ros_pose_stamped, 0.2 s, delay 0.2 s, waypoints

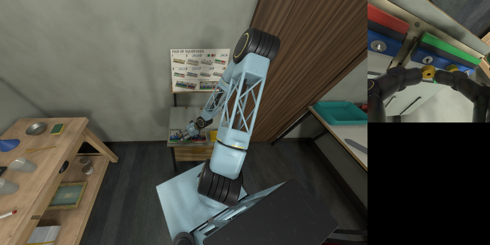R 515 -103 59, 34 28 -89, -13 96 25, 16, tips 0 -21 158, 30 99 174, 0 18 160, -30 100 174. Camera 9 170 936, 57 -27 -78, -43 -90 0
pose: {position: {x: 0.5149, y: -0.1027, z: 0.0585}, orientation: {x: -0.041, y: 0.972, z: 0.139, w: 0.183}}
gripper: {position: 0.0163}
thumb: {thumb_x: 0.0000, thumb_y: -0.0214, thumb_z: 0.1584}
index: {index_x: 0.0303, index_y: 0.0992, index_z: 0.1741}
middle: {middle_x: 0.0000, middle_y: 0.0182, middle_z: 0.1600}
ring: {ring_x: -0.0303, ring_y: 0.1000, ring_z: 0.1738}

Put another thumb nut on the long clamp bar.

pose: {position: {x: 0.5115, y: -0.0983, z: 0.0507}, orientation: {x: -0.026, y: 0.973, z: 0.136, w: 0.186}}
gripper: {position: 0.0023}
thumb: {thumb_x: 0.0000, thumb_y: -0.0179, thumb_z: 0.1567}
index: {index_x: 0.0303, index_y: 0.1011, index_z: 0.1727}
middle: {middle_x: 0.0000, middle_y: 0.0141, middle_z: 0.1579}
ring: {ring_x: -0.0303, ring_y: 0.1017, ring_z: 0.1730}
